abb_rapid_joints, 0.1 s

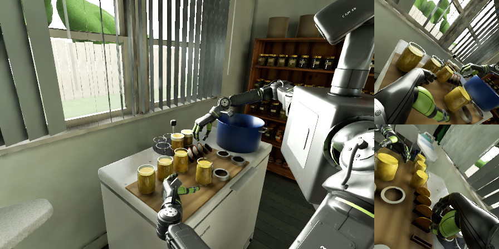R joints 76 94 -93 106 114 -32 -40, 419 -407 103, 13 9 -99, 82 56 16, 24, tips 15 27 124, 23 65 125, 6 66 125, -10 40 66, -22 39 59. L joints 34 30 -59 87 127 -34 -4, 426 -55 70, -45 -87 -20, -89 46 0, 90, tips 15 6 124, 21 -99 126, 4 -100 125, -12 -100 122, -28 -100 105. Torso joints 460. Base. Camera 309 562 527, 18 -92 -34, -98 -20 4
T_ROB_R: MoveAbsJ [75.8,93.8,-93.1,106.5,114.3,-32.2,-39.7], vmax, fine, tool0;
T_ROB_R: g_MoveTo 23.9;
T_ROB_R: Set_thumb [15.0,26.6,124.2];
T_ROB_R: Set_index [23.3,65.4,125.2];
T_ROB_R: Set_middle [5.8,65.5,125.1];
T_ROB_R: Set_ring [-9.8,39.9,66.1];
T_ROB_R: Set_little [-21.5,39.2,59.4];
T_ROB_L: MoveAbsJ [34.3,30.1,-58.8,86.6,126.7,-34.2,-4.1], vmax, fine, tool0;
T_ROB_L: g_MoveTo 90.1;
T_ROB_L: Set_thumb [15.1,5.8,124.4];
T_ROB_L: Set_index [21.1,-99.0,125.5];
T_ROB_L: Set_middle [4.4,-99.6,124.9];
T_ROB_L: Set_ring [-12.4,-99.6,121.8];
T_ROB_L: Set_little [-28.1,-99.9,104.6];
Set_torso [460.0];
Set_base [0.0,0.0,0.0];

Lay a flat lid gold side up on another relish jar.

T_ROB_R: MoveAbsJ [75.2,93.5,-93.5,106.2,114.8,-31.4,-40.4], vmax, fine, tool0;
T_ROB_R: g_MoveTo 15.0;
T_ROB_R: Set_thumb [15.5,35.2,122.1];
T_ROB_R: Set_index [22.8,60.4,124.2];
T_ROB_R: Set_middle [5.8,61.6,123.6];
T_ROB_R: Set_ring [-9.8,40.4,65.1];
T_ROB_R: Set_little [-21.0,39.2,58.4];
T_ROB_L: MoveAbsJ [34.3,30.2,-58.8,86.8,126.7,-34.1,-4.1], vmax, fine, tool0;
T_ROB_L: g_MoveTo 90.7;
T_ROB_L: Set_thumb [14.8,6.6,124.4];
T_ROB_L: Set_index [21.1,-98.9,125.5];
T_ROB_L: Set_middle [4.5,-99.7,124.9];
T_ROB_L: Set_ring [-12.4,-100.3,121.3];
T_ROB_L: Set_little [-28.1,-100.2,104.4];
Set_base [0.0,-0.1,0.0];
